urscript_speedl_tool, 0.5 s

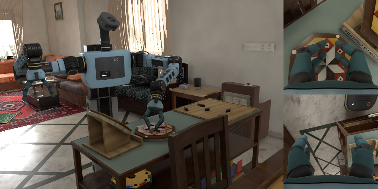R -517 281 1198, 0 100 0, 89 0 46, 112, tips 19 -66 131, 19 66 131, -19 66 131, -19 -66 131. L 40 457 1202, -17 79 -59, -99 -14 9, 20, tips 19 18 131, 19 -18 131, -19 -19 131, -19 18 130. Base. Camera 1342, -1 24 97, 100 4 0

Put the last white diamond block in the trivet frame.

speedl(in_tool([0.000, 0.000, 0.000, 0.00, 0.00, 0.00]), a=5) # right
rq_move(0) # right
set_thumb([0.000, 0.000, 0.000]) # right
set_index([0.000, 0.000, 0.000]) # right
set_middle([0.000, 0.000, 0.000]) # right
set_ring([0.000, 0.000, 0.000]) # right
speedl(in_tool([-0.007, -0.001, 0.011, 0.01, -0.02, 0.00]), a=5) # left
rq_move(208) # left
set_thumb([0.000, 0.000, 0.000]) # left
set_index([0.000, 0.000, 0.000]) # left
set_middle([0.000, 0.002, 0.000]) # left
set_ring([0.000, 0.000, 0.002]) # left
set_base([0.000, 0.000, 0.000])
